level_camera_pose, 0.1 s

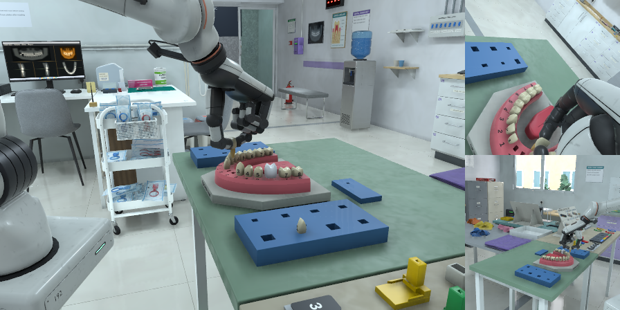R 2 198 708, 0 100 0, 72 0 70, 1, tips 25 50 154, 26 80 156, 9 64 89, -14 61 79, -31 60 72. Base. Camera 301, -1 28 96, 100 2 0
R500549427500600500572500570001t500500500i500500500m500500500r500500500l500500500 B500500500

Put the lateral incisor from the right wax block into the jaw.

R500555427500600500572500570000t501506497i501494497l501500500
